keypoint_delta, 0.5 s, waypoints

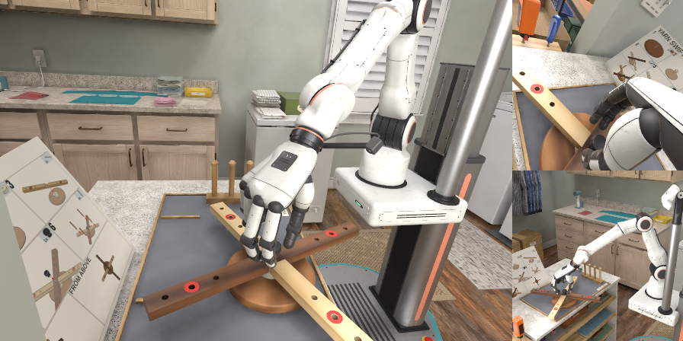R 63 350 468, -1 100 0, -68 -1 -73, 47, tips 21 32 177, 34 100 178, 9 100 178, -14 57 94, -30 55 85. Camera 448, 2 39 92, 100 -6 0

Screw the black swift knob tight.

R499500506497500497503500503t500501500i500500500m500501500r500500500l500500500
